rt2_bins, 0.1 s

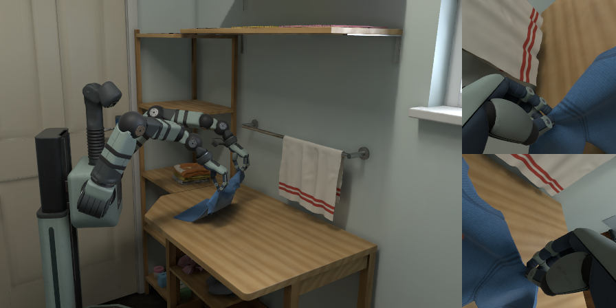R 513 -83 168, -1 -2 -100, 97 -25 0, 0, tips 13 38 102, 17 49 105, 3 47 105, -11 43 102. L 630 149 169, -1 1 -100, -89 45 2, 0, tips 14 -35 102, 18 -47 105, 3 -47 104, -11 -42 102. Base. Camera 343 -1708 726, 13 96 -25, 99 -13 1

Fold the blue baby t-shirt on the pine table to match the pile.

0 133 125 131 128 128 135 255 128 128 128 128 128 128 128 128 128 128 128 128 128 128 131 129 129 133 255 128 128 128 128 128 128 128 128 128 128 128 128 128 128 128
